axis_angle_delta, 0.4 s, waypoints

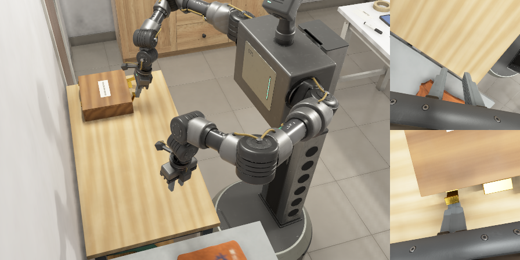R 470 -451 866, 29 -4 -95, -12 -99 0, 0. L 524 200 1004, 9 -11 -99, -96 -26 -6, 30. Base. Camera 802 1008 2111, -28 -65 -71, -92 39 1

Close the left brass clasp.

right position: 0.0 -0.5 0.3
left position: 0.0 0.0 0.0
base: 0.0 0.0 0.0
